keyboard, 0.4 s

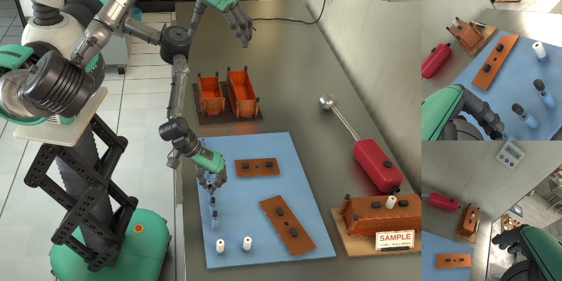R 21 413 777, 0 100 0, 98 0 -18, 96, tips 15 -12 123, 21 106 124, 4 106 125, -13 107 122, -28 104 102. L 10 900 774, 0 100 0, -99 0 15, 8, tips 15 -32 125, 24 -53 126, 7 -57 126, -10 -40 66, -22 -39 60. Base. Camera 990, 1 68 73, 100 -1 0

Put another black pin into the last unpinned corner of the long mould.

L> r26 x8 thumb 0 -8 -3 index -1 1 -2 middle -1 5 -2 ring 0 0 -4 little 1 0 -4
